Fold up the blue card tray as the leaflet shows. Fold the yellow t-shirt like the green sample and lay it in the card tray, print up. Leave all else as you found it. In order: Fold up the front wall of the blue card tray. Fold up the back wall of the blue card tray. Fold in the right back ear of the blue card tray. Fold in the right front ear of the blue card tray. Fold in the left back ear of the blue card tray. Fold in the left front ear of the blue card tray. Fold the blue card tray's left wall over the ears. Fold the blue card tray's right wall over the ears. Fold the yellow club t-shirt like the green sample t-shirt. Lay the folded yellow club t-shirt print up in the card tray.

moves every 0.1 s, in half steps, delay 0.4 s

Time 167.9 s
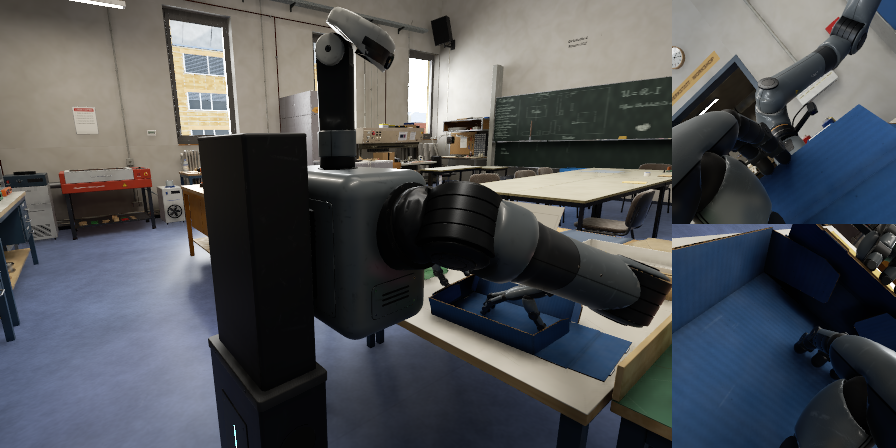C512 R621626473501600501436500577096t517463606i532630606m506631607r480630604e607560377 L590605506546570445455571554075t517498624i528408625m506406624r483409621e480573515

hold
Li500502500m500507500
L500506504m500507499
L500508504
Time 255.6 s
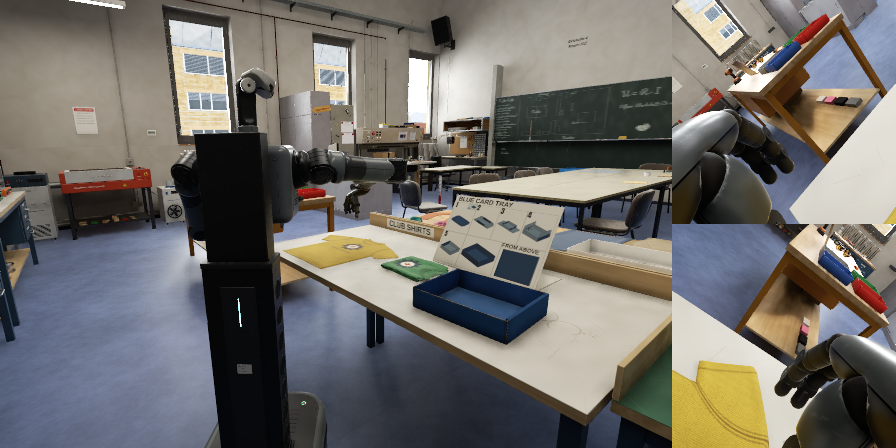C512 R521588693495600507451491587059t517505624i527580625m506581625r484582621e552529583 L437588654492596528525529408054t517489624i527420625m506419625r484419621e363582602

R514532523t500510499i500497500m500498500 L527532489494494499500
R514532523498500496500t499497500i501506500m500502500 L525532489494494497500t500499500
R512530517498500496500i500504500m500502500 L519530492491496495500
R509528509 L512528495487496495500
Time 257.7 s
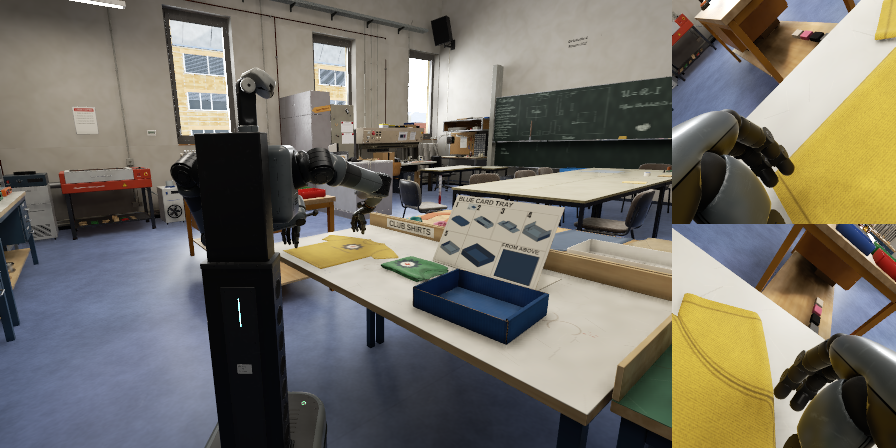C512 R530613704500600501449499586046t516515623i526578624m506578624r485579621e540544598 L451613648500600500540500408047t517485623i526422625m506421625r485422621e378587594

hold
R496512498 L500510500
R494526497 L500522500
R493534495 L498526500
R495530494 L498524500
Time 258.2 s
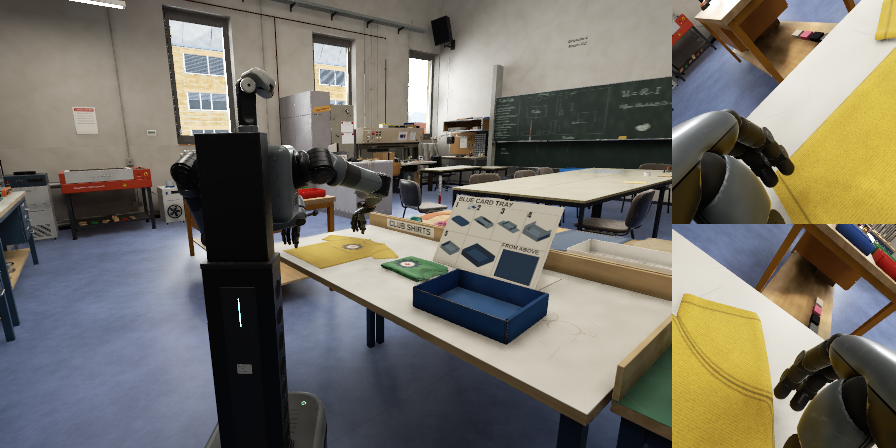C512 R530613704500600501450499586046t516515623i526578624m506578624r485579621e540544599 L451613648500600500540500408047t517485623i526422625m506421625r485422621e378587594

R496520496 L500520500
R498510498 L500518498
R498508500 L500514498
R498508500 L500510500
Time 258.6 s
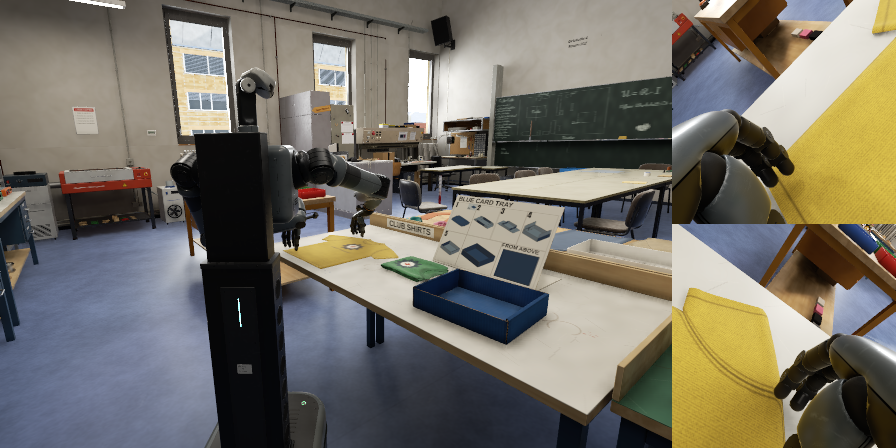C512 R529617704500600500449499586046t516515623i526578624m506578624r485579621e539546599 L451616648500600500540500408047t517485623i526422625m506421625r485422621e377588594

R498508500 L500508500
R500506498 L500508500
R500506498 L500506500
R502506500498500500500
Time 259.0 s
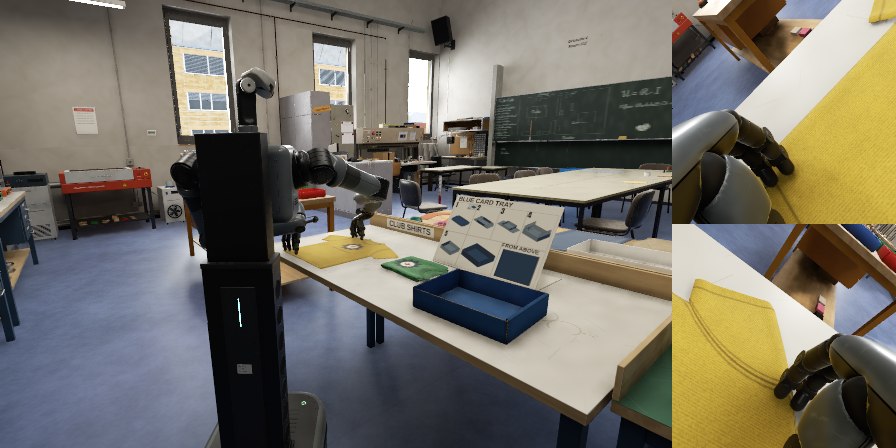C512 R528620703500600500449499586046t516515623i526578624m506578624r485579621e538547599 L451620648500600500540500408047t517485623i526422625m506421625r485422621e377588593

hold
R500506500t501500501
Rt501503500i500498500m500498500r500497500e502494500 Lt500498501i500503500m500503500r500503500
Rt501505500i500496500m500496500r500495500 Lt500495500i500505500m500505500r500505500
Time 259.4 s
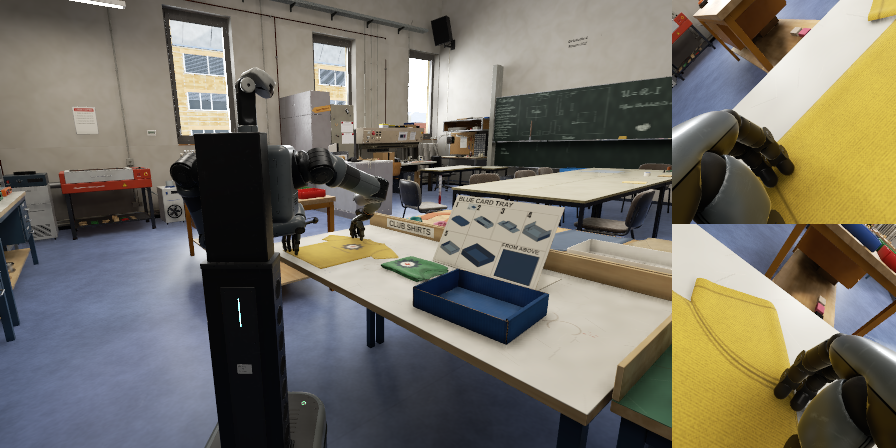C512 R528621703500600501449499586047t516515623i526578624m506578624r485579621e538548599 L451621648500600501540501408047t517485623i526422625m506421625r485422621e377588592

Ri500496500m500496500 Lm500505500
Rt500505500i500495500m500496500r500495500 Lt500495500i499505500m500505500r500505500
Ri500496500m500496500r500495500 Lt500495500i499506500m500505500r500505500
Rt500504500i500496500m500496500r500495500 Lm500505500r500505500
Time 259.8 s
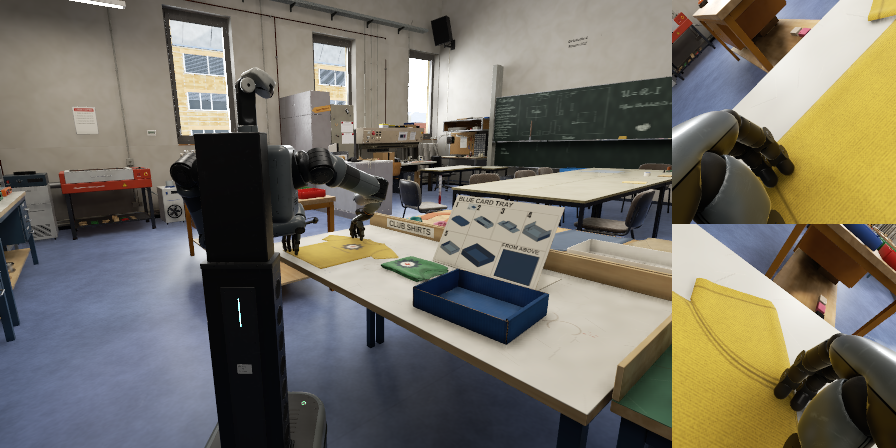C512 R528621703500600500449500586046t516516624i526578624m506578624r485578621e537547600 L451621648500600501540501408046t517485623i526422625m506422625r485422621e377588592

Rt500504500i500496500m500496500r500495500 Lt500495500i499506500m500505500r500505500
Rt500505500i500496500m500496500r500495500 Lt501495500i499506500m500505500r500505500
Ri500496500m500496500r500495500 Lt501494500i499506500m500505500r500505500
Rt500505500i500496500m500496500r500495500 Lt501494500i499507500m500505500r500505500
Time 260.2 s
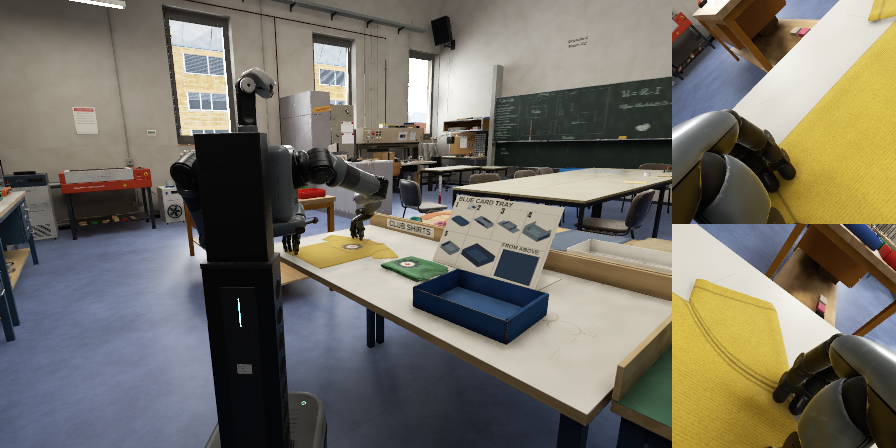C512 R528621703500600500449500586038t516519624i526573624m506573624r485572621e538547600 L451621648500600501540500408036t516481624i526428625m506428625r485429621e377588592

Rt501506500i500496500m500496500r500495500 Lt500494500i499507500m500505500r500505500
Ri500496500m500496500r500495500 Lt500494500i499507500m500505500r500505500
Rt500506500i500496500m500496500r500495500 Lt500493500i499508499m500505500r500505500
Rt500506499i500495500m500496500r500495500 Lt500493500i499508499m500505500r500505500
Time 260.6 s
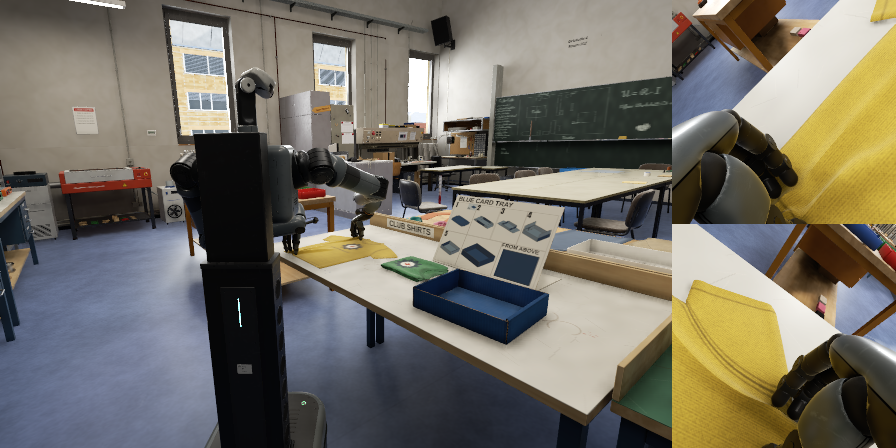C512 R528621703500600500449500586030t516522624i526569624m506568624r486566621e538547600 L451621648500600501540500408026t516477624i525435625m506435625r486435621e377588592

Rt500507499i500495500m500496500r500495500 Lt500493499i499508499m500506499r500505500
Rt500506500i500495500m500495500r500495500 Lt500492499i499506499m500506499r500505500
Rt500505500i500495500m500495500r500495500 Li499506499m500505500r500505500
Rt500505500i500495500m500495500r500495500 Lt501497500m500505501r500505500
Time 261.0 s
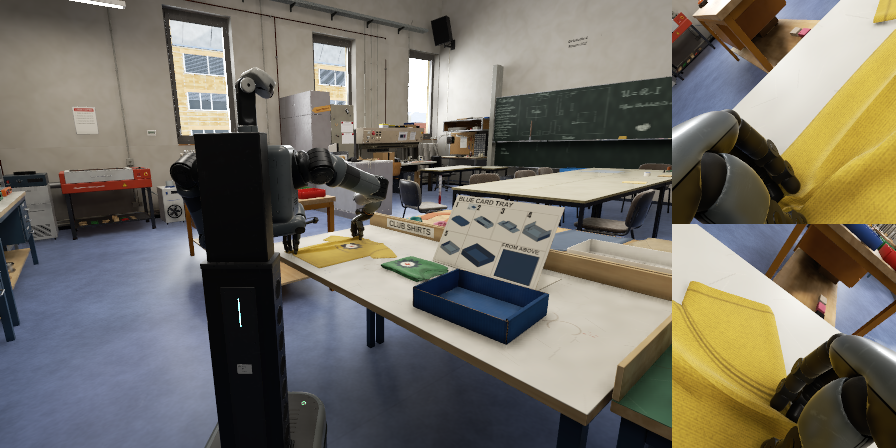C512 R528621703500600500449500586022t517526624i525564625m506563624r486559621e538547600 L451621648500600501540501408014t517472624i524442625m506441625r486441621e377588592

Rt500506500i499495500m500495500r500494500 Lt501499500m500505500r500505500
Rt500506500i499494500m500495500 Lt501490497i500506498m500503498r500504500
Rt500506500i499494500m500495500 Lt503474491i499514494m500506496
Rt500502500i499493499m500494500 Lt505461482i498522490m500510494
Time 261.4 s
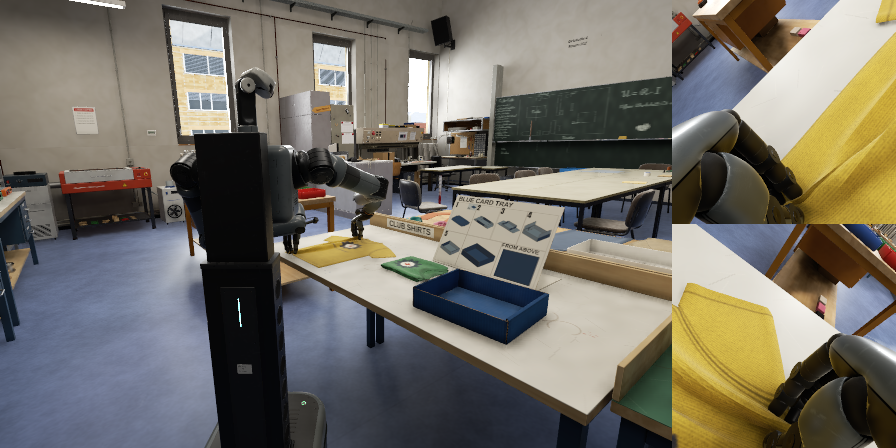C512 R528621703500600500449500586011t516531624i525559625m506559624r487554621e538547600 L451621648500600501540500408004t516467624i524448625m506446624r487446621e377588592

Rt501505499i500496499m500498499 Lt506458478i498525487m500512493
Rt502520493i499488495m500494496
Rt505535485i498481491m500490494 Lt506458478m500513493
Rt507544477i498476488m500486493
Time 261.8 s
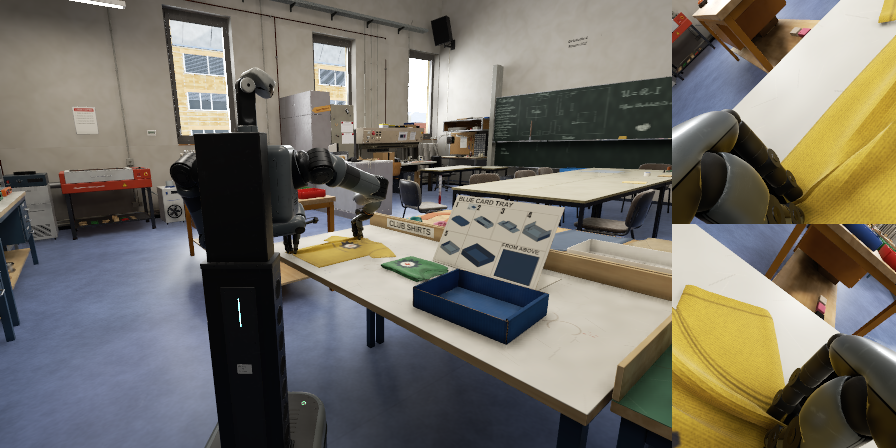C512 R528621703500600500449500586003t516534625i524554626m506553625r487548621e538547600 L451621648500600501540500408001t516467624i524449625m506448625r487452621e377588592

hold
hold
hold
hold
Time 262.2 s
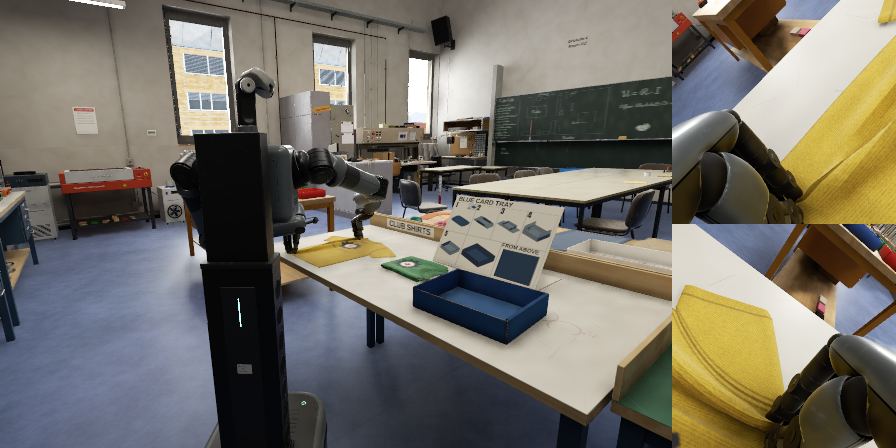C512 R528621703500600500449500586001t516535625i524550625m506553625r487548621e538547600 L451621648500600501540501408000t516465624i524450625m506448625r487452621e377588592

Rt507543477i498475487
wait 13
Rm500485492
hold
hold
hold
hold
hold
hold
hold
hold
hold
R502500500 L498500502
R502492500 L498492502
R502484500 L498482500
R500476500 L500476498
R500470500 L500472498
R502468500502500500500 L500468500
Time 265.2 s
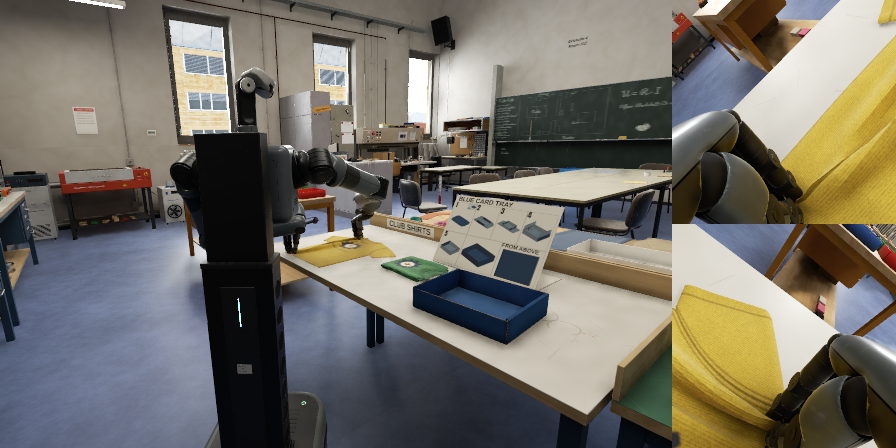C512 R528621703500600500449500586000t516536624i524551625m506553626r487548621e538546599 L451621648500600501540500408000t516465624i524450625m506448625r487452621e377588592

R502466500 L500464500e503492514
R500462500502500502500 L500462500502500502500
R500456500 L500458500504500502500
R500458498502500502500 L500458498
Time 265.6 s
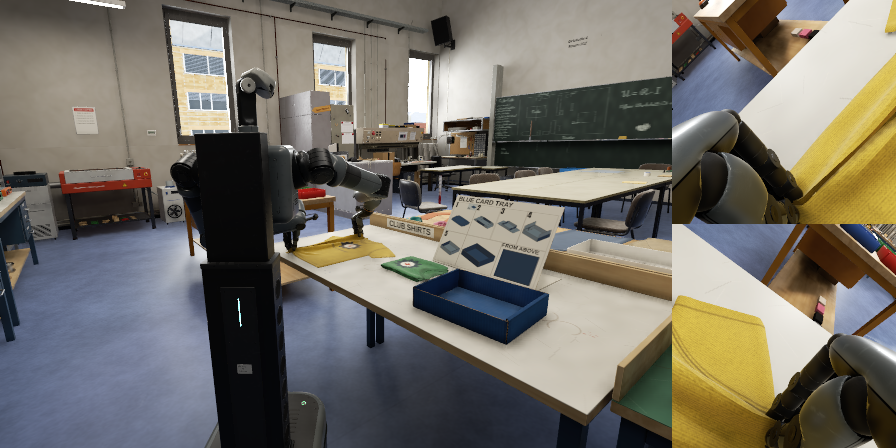C512 R528616703500600500449500586000t516536624i524551625m506553626r487548621e539545598 L451616648500600501540500408000t513464623i524450625m506448625r487452621e377588593

R500472500 L500472498502500502500
hold
R500500500
hold
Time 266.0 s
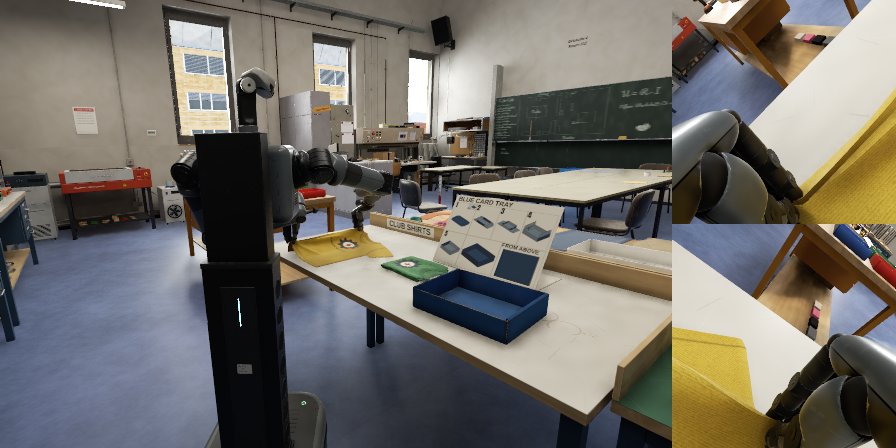C512 R528608703499600501450498586000t516536624i524551625m506553626r487548621e542541596 L451608648500600502540502408000t513463623i524450625m506448625r487452621e378587595

hold
hold
hold
hold
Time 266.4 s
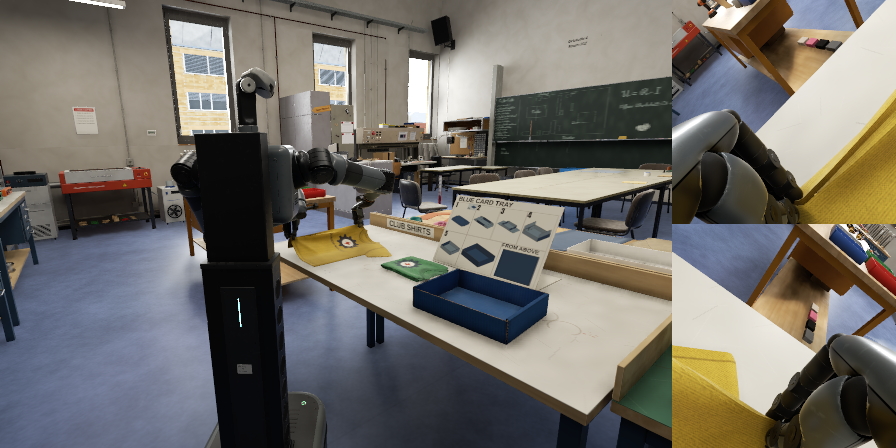C512 R528605703498600502450497586000t516536624i524551625m506553626r487548621e543540596 L451605648499600503540503408000t513463623i524450625m506448625r487452621e379586596

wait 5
R500476500504500502500 L500476500502500502500e512502495
R500452500506500503500 L500452500506502501500e535512468
R502440500506500503500 L498442502508502503500e546516457
R500440498509502505500 L496444502509502505500e542510463
R498444500509502505500 L493444507509502505500e534502478
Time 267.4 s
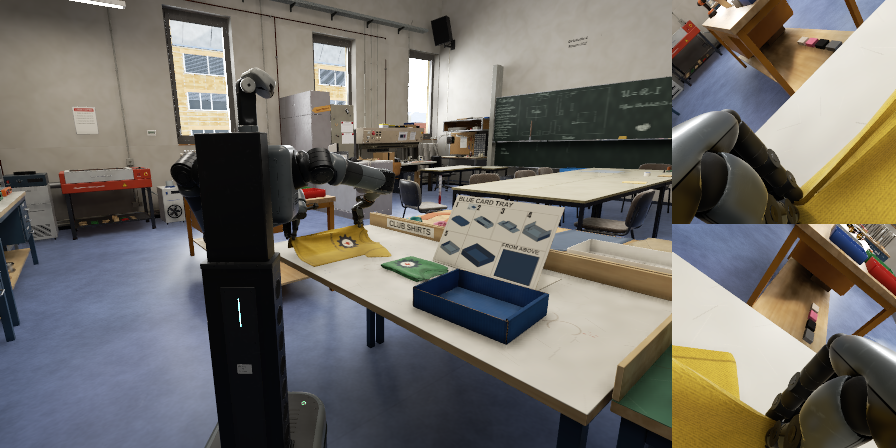C512 R528605703498600502450497586000t516536624i524551625m506553626r487548621e543540596 L451605648499600503540503408000t513463623i524450625m506448625r487452621e379586596

R498446504509502505500 L491448509508502503500e527500487
R497444506509504505500 L493466507506500503500e515498494
R496448502509504505500 L496486504504500502500
R498468500
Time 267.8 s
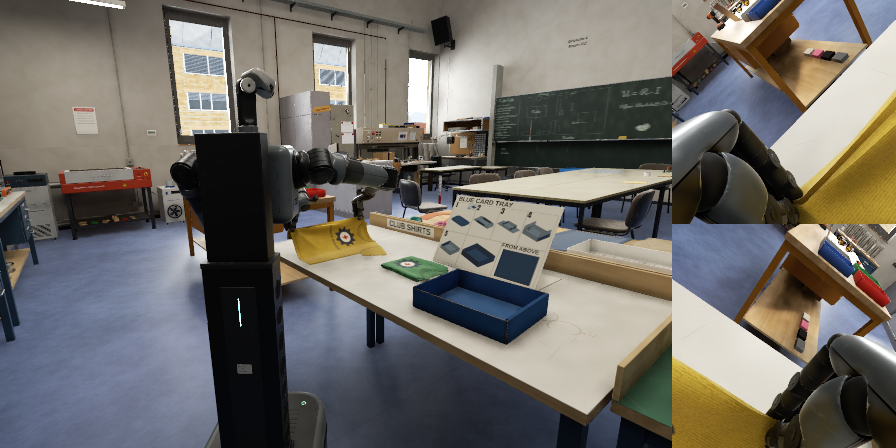C512 R528593703496600508450491586000t516536624i524551625m506553626r487548621e547536592 L450594648497600508539509408000t513463623i524450625m506448625r487452621e387589589

R500490500
hold
hold
L500500498
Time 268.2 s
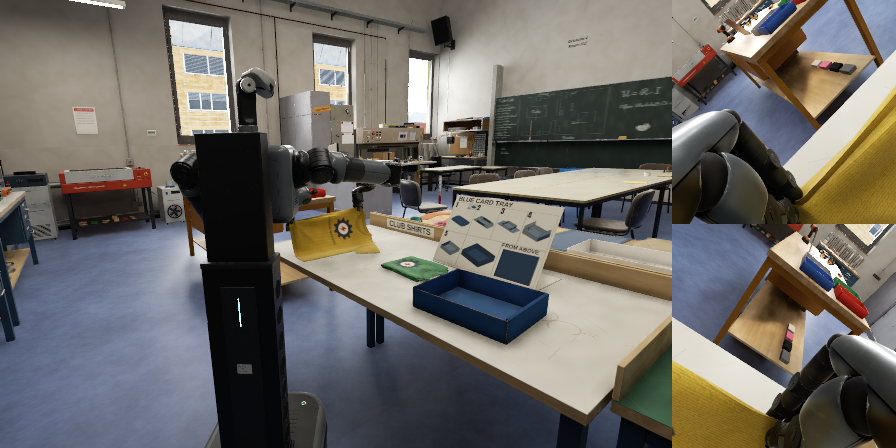C512 R527582705492599515453484587000t516536624i524552625m506554626r487548621e549532589 L449586650495599513538514408000t513463623i524450625m506448625r487452621e391588588

hold
hold
L500500500
hold
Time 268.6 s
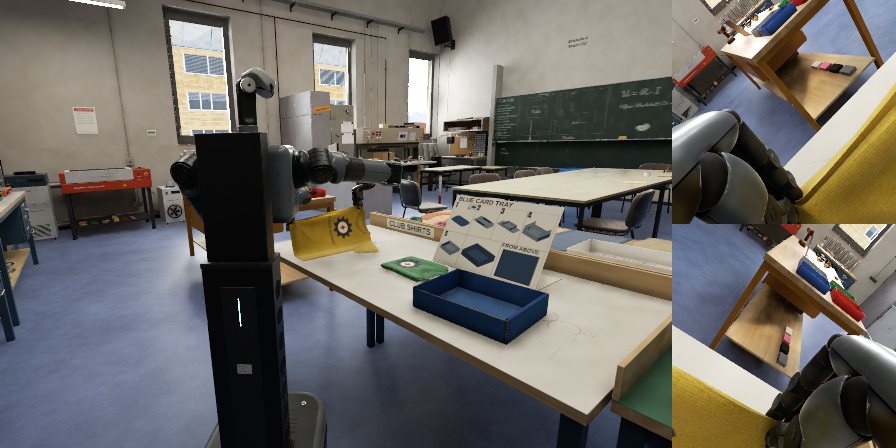C512 R527580705492599515453483587000t516536624i524552625m506554626r487548621e549532589 L449586650495599513538514408000t513463623i524450625m506448625r487452621e391588588

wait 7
R496488504502502502500 L486486518504504502500e484496524
R491476511504506504500 L473472535509506505500e470492537
R489468513506508503500 L466468544511508505500e470490535
R487470511508510503500 L468468544510508503500e473490527
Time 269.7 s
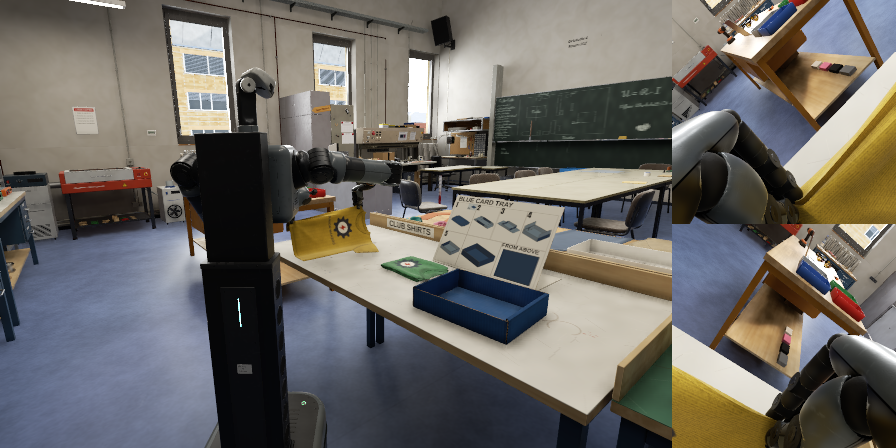C512 R527580705492599515453483587000t516536624i524552625m506554626r487548621e549532589 L449586650495599513538514408000t513463623i524450625m506448625r487452621e391588588

R489470509508510503500 L468468544510508503500
R491470511509510505500 L470466541508510503500
R489470511509510505500 L470468543508510503500
R487472511508510503500 L470468543510508503500
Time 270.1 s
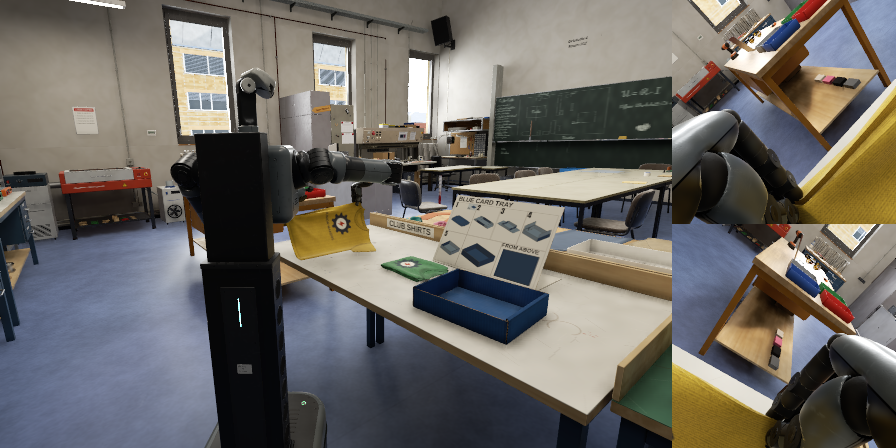C512 R526576707491598519457479588000t516536624i524552625m506554626r487548621e549531589 L444581658493598519533520408000t513463623i524450625m506448625r487452621e386587594

R487472511510510503500e504488496 L470468543510508503500m500514492
R487472509510512503500 L470468543508510501500
R487470509508512503500 L470468543508510501500
R487472509508510503500 L472468543510508501500e470486521
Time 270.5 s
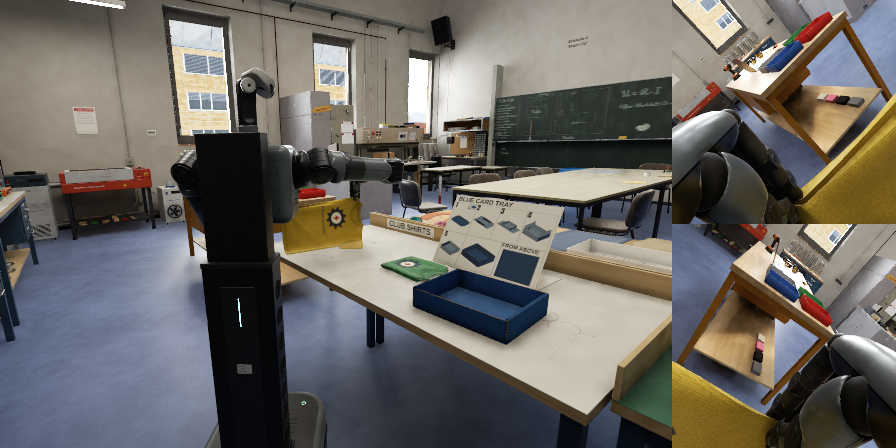C512 R523569709489596526465472589000t516536624i524552625m506554626r487548621e550529588 L437574667492596526526527407000t513463623i524450625m506448625r487452621e381585599

R487470509510510503500 L473468545510508503500e463480528
R487472509510510501500 L471468545510508503500e464480524
R485472510508512501500 L472468543510510501500e472484517
R485472510508512503500 L472468543508510501500
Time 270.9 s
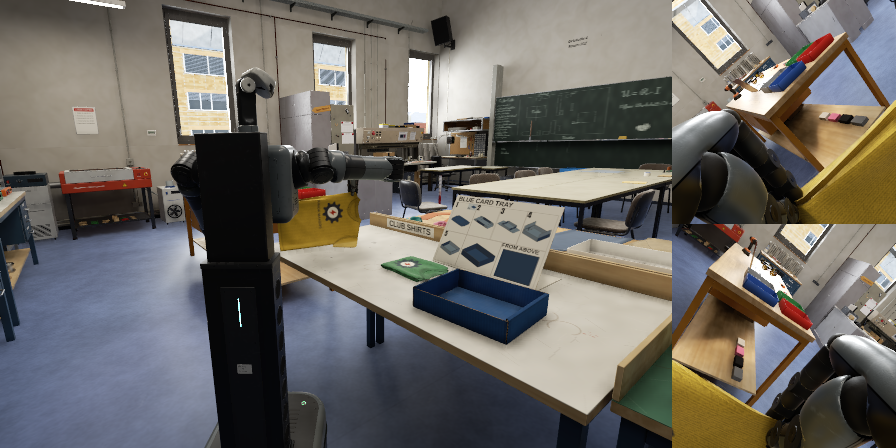C512 R520563712489594533473465590000t515537624i524552625m506554626r487548621e551528587 L431567677493594533520534408000t513463623i524450625m506448625r487452621e376583602

R485470510506510501500 L473466545506510499500
R485470510502510500500 L473468547502508500500
R483472510500510500500 L473468547500508500500
R483472512500510500500 L473468545500508500500
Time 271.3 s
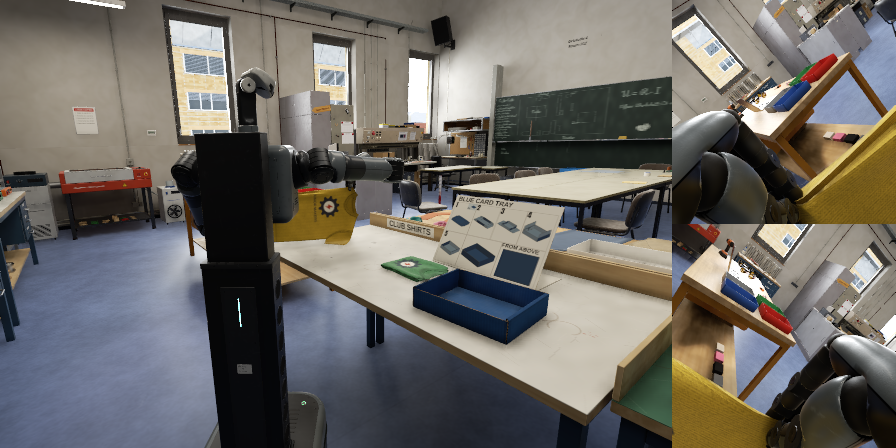C512 R517557714491591540480459589000t515537624i524552625m506554626r487548621e551529587 L425560687494592540513540409000t513463623i524450625m506448625r487452621e369579607

R483470510500510500500 L475468545502508500500
R483470510500510500500 L475468547502510500500
R481468510500510500500 L475468547500510500500
R481470510500510498500 L475466547500508500500
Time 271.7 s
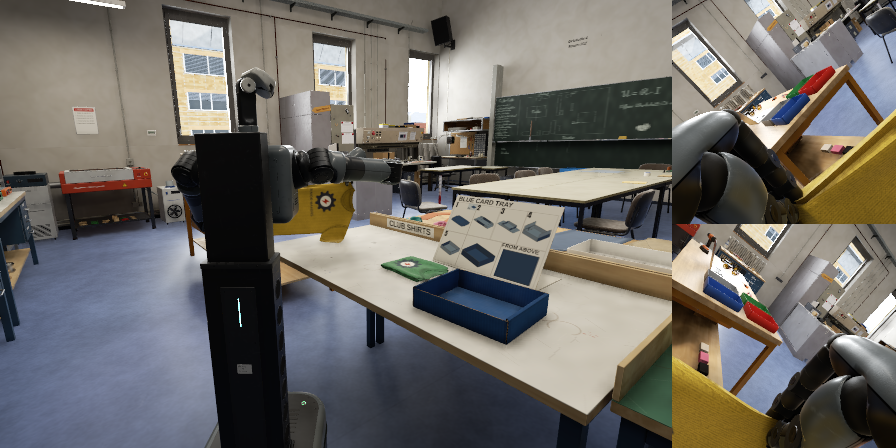C512 R513551716493590542487457590000t515537624i524552625m506554626r487548621e549530589 L420553697496591541507541409000t513463623i524450625m506448625r487452621e366575612

R481470510500510498500 L475468547500508500500
R481472510500512500500 L475468547500508500500
R481470508502512500500 L477468547500508498500e488468523
R479470508500510500500 L477468547500508498500
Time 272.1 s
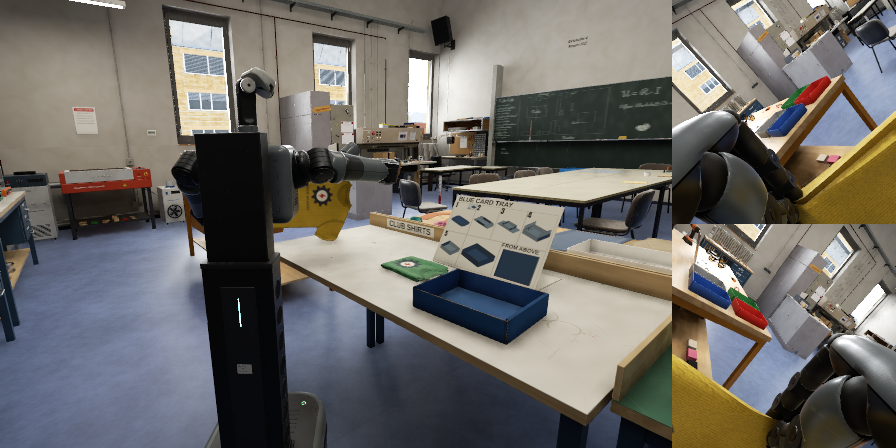C512 R509544719496591542494458590000t515537624i524552625m506554626r487548621e547530594 L415546707499591542501542409000t513463623i524450625m506448625r487452621e364570616

R479470510500510500500 L477468547500510500500
R477470510500510500500 L477468547502510500500
R479472508500510498500 L477468547502508500500
R481474508500510498500 L479470544500508500500
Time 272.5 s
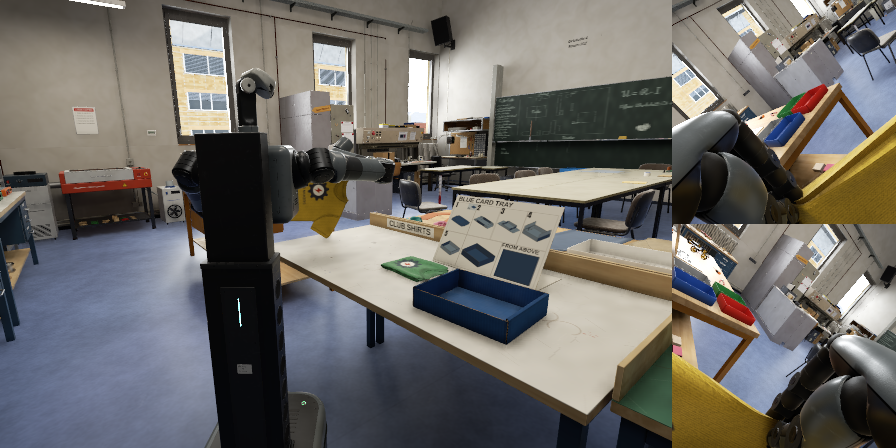C512 R505538721500590543501457590000t515537624i524552625m506554626r487548621e543530599 L410539717502591541495541409000t513463623i524450625m506448625r487452621e362563621

R486482505 L487482528
L495494509
hold
hold
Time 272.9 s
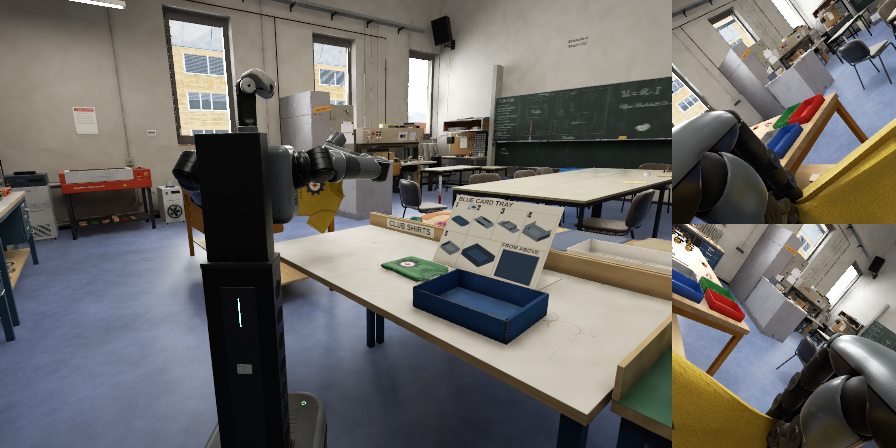C512 R501532723504591542508458590000t515537624i524551625m506554626r487548621e539528604 L405532728505591542489542410000t513463623i524450625m506448625r487452621e362556626

hold
hold
hold
hold
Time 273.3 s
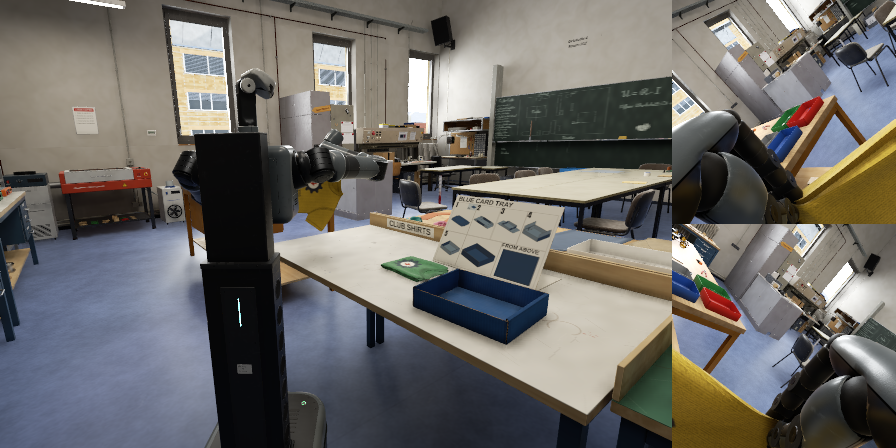C512 R500530724504591542509457590000t515537624i524551625m506554626r487548621e537528606 L404530730506591541488542410000t513463623i524450625m506448625r487452621e362553628

hold
hold
B500500496
B500500483
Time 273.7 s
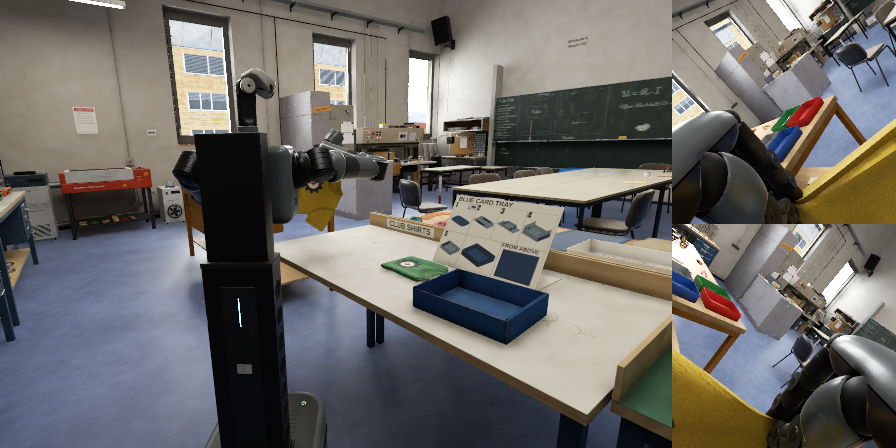C512 R500530724504590542509457590000t515537624i524551625m506554626r487548621e537528606 L404531730506591541488542410000t513463623i524450625m506448625r487452621e362553628

B501500465
R508498497 L506498499 B501500448
B500500438
R510500497 L508498499 B499500432
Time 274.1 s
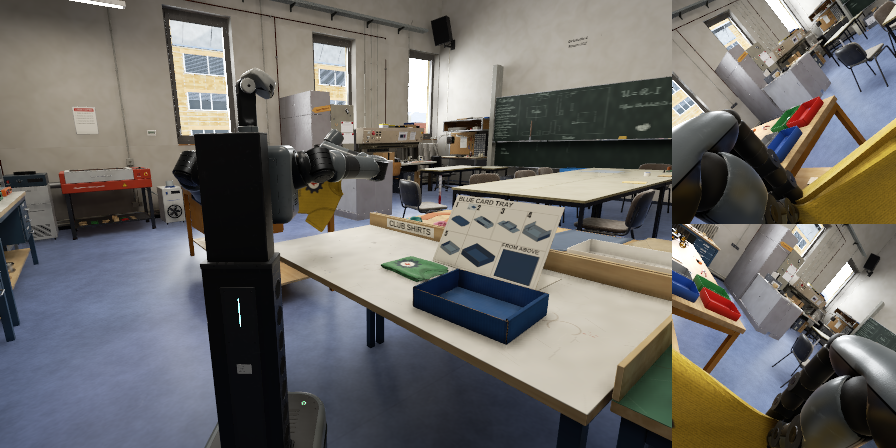C512 R500530723505590542510457590000t515537624i524551625m506554626r487548621e538528606 L405531730506591541487542410000t513463623i524450625m506448625r487452621e362553628

B499500430
B499500433
L496500498 B499500441
B499500452
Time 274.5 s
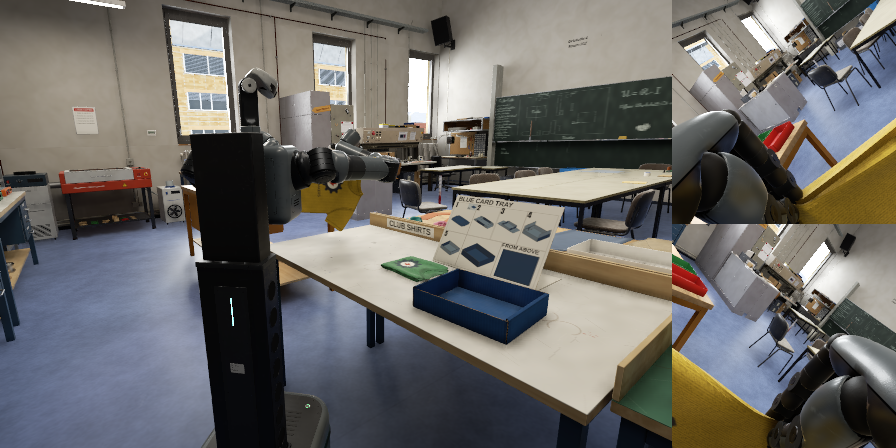C512 R529531710511591541524458587000t514537624i524551625m506554626r487548621e546528591 L436531732512591540473542413000t513463623i524450625m506448625r487452621e375553636

R498500500 B499500467
L494500503 B499500484
R492498503 L490498503
R492498505
